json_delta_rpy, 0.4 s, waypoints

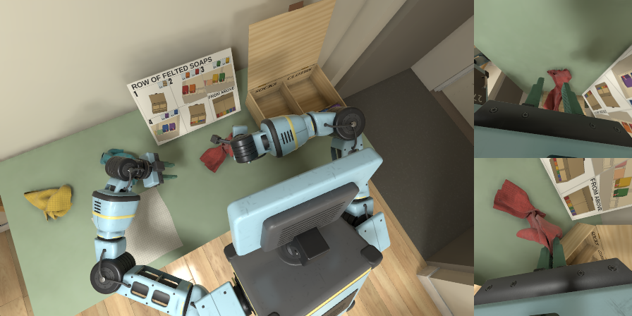R 524 -62 1029, 44 -24 -87, 79 -35 50, 3. L 543 204 958, -14 -60 -79, 97 -23 0, 36. Base. Camera 268 181 1868, 21 -23 -95, -49 -87 10

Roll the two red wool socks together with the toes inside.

{"right": {"position": {"x": 13.7, "y": 3.8, "z": 12.3}, "rotation": {"roll": 1.1, "pitch": -12.6, "yaw": 8.8}, "grip": 0.05}, "left": {"position": {"x": 0.0, "y": -0.1, "z": 0.1}, "rotation": {"roll": 0.1, "pitch": -0.1, "yaw": 0.0}}, "base": {"forward": 0.1, "left": -0.2, "turn_left": 0.0}}
